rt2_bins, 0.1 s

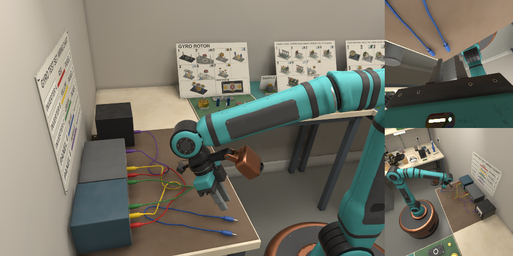R 505 22 69, -50 17 -85, -33 -94 0, 26. Base. Camera 638 604 663, -4 -86 -51, -100 3 4

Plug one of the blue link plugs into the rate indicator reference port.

0 128 128 126 128 128 128 194 128 128 128
